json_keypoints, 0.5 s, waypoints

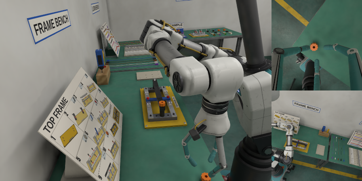R 305 251 46, 0 -1 -100, 28 -96 1, 46, tips 0 -29 199, 26 14 199, -25 15 199. Base. Camera 447 650 510, 11 -88 -46, -99 -8 -7
{"arm": {"points": [304.9, 252.0, 166.0, 295.8, 282.9, 45.8, 314.3, 219.7, 46.2], "thumb": [0.0, -29.4, 199.3], "index": [25.7, 14.3, 199.2], "middle": [-25.0, 15.1, 199.3]}, "base": [0.0, 0.0, 0.000]}

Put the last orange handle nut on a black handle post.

{"arm": {"points": [301.4, 260.7, 157.4, 290.2, 291.6, 37.3, 313.1, 229.2, 37.5], "thumb": [0.0, -29.3, 199.4], "index": [25.9, 14.1, 198.7], "middle": [-25.1, 15.9, 199.0]}, "base": [-0.1, 0.1, 0.000]}
